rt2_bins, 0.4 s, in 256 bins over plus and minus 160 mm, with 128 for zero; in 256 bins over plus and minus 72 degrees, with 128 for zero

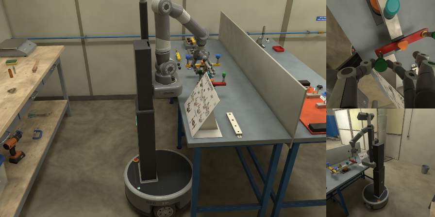R 336 124 225, 2 -2 -100, 85 -53 2, 23, tips 0 -24 175, 30 95 176, 0 22 177, -30 98 176. Base. Camera -217 -1758 1078, 12 85 -51, 99 -15 -1

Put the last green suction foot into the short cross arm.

0 128 128 125 129 128 128 242 128 128 128 128 128 128 128 128 128 128 128 128 128 128 128
